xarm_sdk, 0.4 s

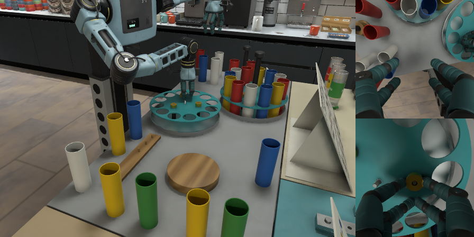R 368 26 87, 0 1 -100, -62 78 1, 20, tips 18 -18 130, 19 18 131, -19 5 127, -19 -6 127. L 348 272 330, 0 0 -100, -5 -100 0, 50, tips 19 33 131, 19 -33 131, -19 -33 131, -19 33 131. Base. Camera 969 -907 593, -50 71 -50, 82 58 0
right.set_servo_cartesian([368.0, 26.2, 86.8, 179.4, 0.1, -141.5])
right.set_gripper_position(150)
right.move_thumb(18.3, -18.0, 130.3)
right.move_index(18.6, 17.9, 130.7)
right.move_middle(-18.6, 5.3, 126.9)
right.move_ring(-18.6, -5.6, 126.8)
left.set_servo_cartesian([348.0, 272.1, 330.4, -179.9, 0.1, -2.7])
left.set_gripper_position(381)
left.move_thumb(18.6, 33.0, 131.1)
left.move_index(18.6, -33.2, 130.8)
left.move_middle(-18.6, -33.0, 131.2)
left.move_ring(-18.6, 32.9, 131.0)
base.move(0.0, 0.0, 0.0)

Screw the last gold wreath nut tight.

right.set_servo_cartesian([371.8, 21.0, 87.1, 179.9, 0.0, -160.4])
right.set_gripper_position(33)
right.move_thumb(18.3, -1.9, 124.1)
right.move_index(18.6, -9.8, 117.2)
right.move_middle(-18.6, -8.4, 119.3)
right.move_ring(-18.6, 7.9, 119.2)
left.set_servo_cartesian([348.1, 272.2, 330.3, -179.8, 0.1, -2.7])
left.move_thumb(18.6, 32.6, 131.3)
left.move_index(18.6, -33.2, 130.7)
left.move_middle(-18.6, -33.0, 130.6)
left.move_ring(-18.6, 33.2, 131.0)
base.move(-0.1, 0.1, 0.0)
